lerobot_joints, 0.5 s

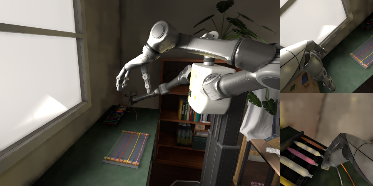R joints 25 52 -33 54 21 -60 113, 614 -738 22, 26 -2 -97, -7 -100 0, 0, tips 18 42 123, 20 57 124, 7 49 68, -11 46 60. L joints 55 112 -26 130 109 -65 27, 483 379 548, 0 0 -100, -94 34 0, 104, tips 9 10 133, 25 -112 135, 6 -113 135, -11 -113 131. Torso joints 829. Base. Camera 452 1007 718, 2 -96 -29, -100 -3 2
{"right_j1.pos": 24.9, "right_j2.pos": 52.0, "right_j3.pos": -32.6, "right_j4.pos": 53.7, "right_j5.pos": 20.9, "right_j6.pos": -60.2, "right_j7.pos": 112.8, "right_grip.pos": 0, "right_thumb_x.pos": 18.2, "right_thumb_y.pos": 42.2, "right_thumb_z.pos": 122.6, "right_index_x.pos": 20.2, "right_index_y.pos": 57.1, "right_index_z.pos": 123.6, "right_middle_x.pos": 7.3, "right_middle_y.pos": 48.7, "right_middle_z.pos": 67.9, "right_ring_x.pos": -10.7, "right_ring_y.pos": 46.4, "right_ring_z.pos": 60.4, "left_j1.pos": 55.3, "left_j2.pos": 111.9, "left_j3.pos": -26.4, "left_j4.pos": 130.4, "left_j5.pos": 108.6, "left_j6.pos": -64.6, "left_j7.pos": 26.9, "left_grip.pos": 100, "left_thumb_x.pos": 8.8, "left_thumb_y.pos": 10.0, "left_thumb_z.pos": 133.1, "left_index_x.pos": 24.9, "left_index_y.pos": -112.4, "left_index_z.pos": 134.9, "left_middle_x.pos": 6.5, "left_middle_y.pos": -112.6, "left_middle_z.pos": 135.3, "left_ring_x.pos": -11.3, "left_ring_y.pos": -113.3, "left_ring_z.pos": 131.3, "t1.pos": 829.1, "forward.pos": 0.0, "left.pos": 0.0, "turn_left.pos": 0.0}

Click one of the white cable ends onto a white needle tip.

{"right_j1.pos": 24.9, "right_j2.pos": 52.0, "right_j3.pos": -32.6, "right_j4.pos": 53.7, "right_j5.pos": 21.0, "right_j6.pos": -60.1, "right_j7.pos": 112.7, "right_grip.pos": 3, "right_thumb_x.pos": 17.1, "right_thumb_y.pos": 35.0, "right_thumb_z.pos": 121.9, "right_index_x.pos": 18.9, "right_index_y.pos": 65.0, "right_index_z.pos": 122.8, "right_middle_x.pos": 7.3, "right_middle_y.pos": 47.7, "right_middle_z.pos": 71.9, "right_ring_x.pos": -10.7, "right_ring_y.pos": 45.4, "right_ring_z.pos": 63.4, "left_j1.pos": 55.3, "left_j2.pos": 112.0, "left_j3.pos": -26.4, "left_j4.pos": 130.5, "left_j5.pos": 108.6, "left_j6.pos": -64.5, "left_j7.pos": 26.8, "left_grip.pos": 100, "left_thumb_x.pos": 8.8, "left_thumb_y.pos": 10.0, "left_thumb_z.pos": 133.1, "left_index_x.pos": 24.9, "left_index_y.pos": -112.4, "left_index_z.pos": 134.9, "left_middle_x.pos": 6.5, "left_middle_y.pos": -112.6, "left_middle_z.pos": 135.3, "left_ring_x.pos": -11.3, "left_ring_y.pos": -113.3, "left_ring_z.pos": 131.3, "t1.pos": 829.2, "forward.pos": -0.2, "left.pos": 0.1, "turn_left.pos": 0.0}
